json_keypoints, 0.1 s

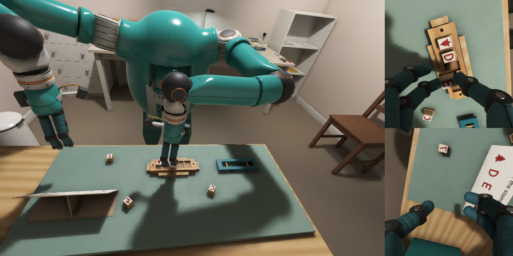R 433 -287 166, 0 0 -100, 94 35 0, 42, tips 0 -30 146, 12 30 146, -12 29 147. L 444 0 85, 0 0 -100, -94 34 0, 22, tips 0 15 145, 12 -32 146, -12 -16 147. Base. Camera 810 -34 504, -76 17 -63, 14 98 11
{"right": {"points": [433.1, -287.2, 286.5, 404.1, -297.8, 166.4, 462.5, -276.2, 166.5], "thumb": [0.0, -30.1, 145.6], "index": [11.5, 29.6, 146.5], "middle": [-11.5, 29.0, 146.7]}, "left": {"points": [443.8, 0.0, 205.2, 424.5, 7.7, 85.1, 464.3, -6.9, 85.3], "thumb": [0.0, 15.5, 144.9], "index": [11.5, -32.3, 146.3], "middle": [-11.5, -15.9, 147.0]}, "base": [0.0, 0.0, 0.000]}

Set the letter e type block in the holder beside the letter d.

{"right": {"points": [433.0, -287.1, 286.8, 403.9, -297.7, 166.8, 462.6, -276.0, 166.9], "thumb": [0.0, -30.0, 145.6], "index": [11.5, 29.6, 146.4], "middle": [-11.5, 28.6, 146.8]}, "left": {"points": [441.8, -3.0, 200.2, 429.7, 2.6, 80.2, 455.1, -7.8, 80.2], "thumb": [0.0, 9.0, 142.3], "index": [11.5, -32.6, 146.3], "middle": [-11.5, -5.1, 142.9]}, "base": [-0.2, -0.1, 0.000]}
